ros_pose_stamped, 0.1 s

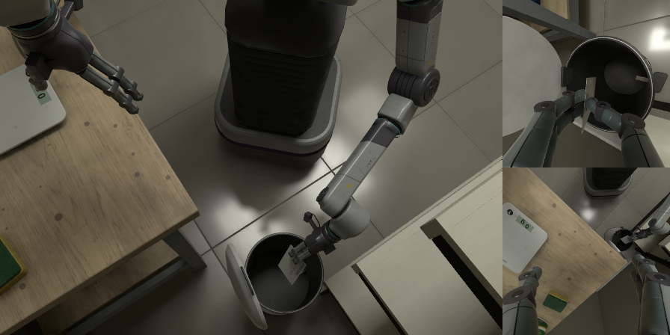R 611 -240 1118, 0 0 -100, 0 100 0, 126, tips 0 -75 146, 12 74 147, -12 74 147. L 676 162 445, 39 -45 -81, -53 61 -59, 0, tips 0 8 143, 12 -6 146, -12 -6 147. Camera 879 70 1654, -35 -7 -94, -20 98 0
right_pose: {position: {x: 0.6113, y: -0.2399, z: 1.1180}, orientation: {x: 0.000, y: -1.000, z: 0.000, w: 0.001}}
right_gripper: {position: 0.1261}
right_thumb: {thumb_x: 0.0000, thumb_y: -0.0749, thumb_z: 0.1456}
right_index: {index_x: 0.0115, index_y: 0.0736, index_z: 0.1467}
right_middle: {middle_x: -0.0115, middle_y: 0.0736, middle_z: 0.1467}
left_pose: {position: {x: 0.6763, y: 0.1621, z: 0.4450}, orientation: {x: -0.332, y: 0.890, z: -0.293, w: 0.108}}
left_gripper: {position: 0.0000}
left_thumb: {thumb_x: 0.0000, thumb_y: 0.0080, thumb_z: 0.1433}
left_index: {index_x: 0.0115, index_y: -0.0060, index_z: 0.1465}
left_middle: {middle_x: -0.0115, middle_y: -0.0060, middle_z: 0.1466}

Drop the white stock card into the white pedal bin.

right_pose: {position: {x: 0.6111, y: -0.2398, z: 1.1180}, orientation: {x: 0.000, y: -1.000, z: 0.000, w: 0.000}}
left_pose: {position: {x: 0.6787, y: 0.1619, z: 0.4520}, orientation: {x: -0.331, y: 0.890, z: -0.293, w: 0.109}}
left_thumb: {thumb_x: 0.0000, thumb_y: 0.0088, thumb_z: 0.1432}
left_index: {index_x: 0.0115, index_y: -0.0074, index_z: 0.1459}
left_middle: {middle_x: -0.0115, middle_y: -0.0079, middle_z: 0.1461}
